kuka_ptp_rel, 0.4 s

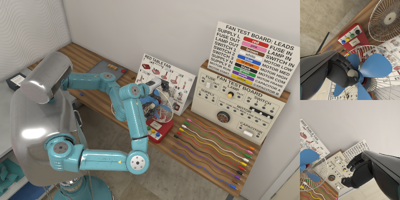R joints 87 27 -46 113 41 -90 32, 548 -86 470, 53 1 -85, 76 45 47, 34, tips 15 23 125, 21 71 125, 4 71 126. L joints 78 3 -85 97 16 -107 -60, 543 27 263, 87 50 2, -20 32 93, 23, tips 16 -25 125, 21 -63 124, 5 -64 125. Torso joints 349. Base. Camera 173 -850 1281, 27 65 -71, 93 -36 2

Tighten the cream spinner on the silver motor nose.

R: PTP_REL {A1 0.13, A2 -0.11, A3 -0.02, A4 -0.06, A5 0.00, A6 -0.09, A7 0.01}
R: GRIP(34.0)
L: PTP_REL {A1 7.77, A2 -6.70, A3 -7.17, A4 -11.80, A5 15.12, A6 -4.88, A7 -11.65}
L: GRIP(8.0)
